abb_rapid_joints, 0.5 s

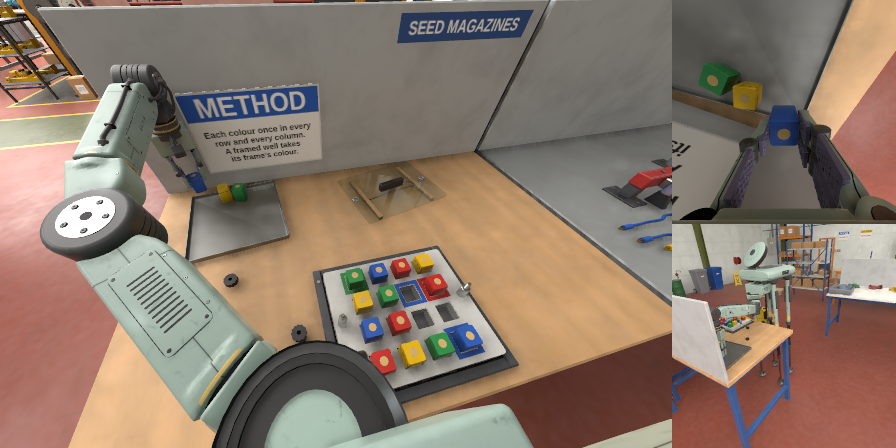R joints -48 102 83 47 -92 -99 -24, 859 279 105, 8 4 -100, -41 91 0, 33. Torso joints 618. Base. Camera 234 -17 497, 66 -14 -74, -21 -98 0
MoveAbsJ [-47.8,101.7,82.5,46.9,-91.6,-98.6,-24.0], vmax, fine, tool0;
g_MoveTo 33.3;
Set_torso [618.4];
Set_base [0.0,0.0,0.0];

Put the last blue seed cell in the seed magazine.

MoveAbsJ [-60.2,103.2,77.8,79.7,-97.6,-100.3,-41.5], vmax, fine, tool0;
g_MoveTo 27.5;
Set_base [-0.2,0.3,0.0];
